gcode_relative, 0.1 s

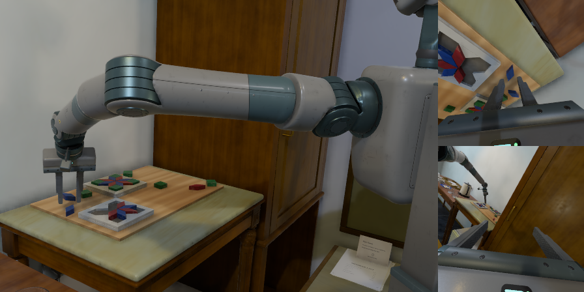R 457 -268 304, 35 93 -7, 88 -30 37, 128. L 462 794 55, 42 3 -91, -6 100 0, 37. Base. Camera -722 767 509, 92 -32 -24, -31 -95 6

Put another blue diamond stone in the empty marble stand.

T2 G91 G1 X1.0 Y-0.4 Z-3.0 A-0.1 B0.0 C0.5 S36.7
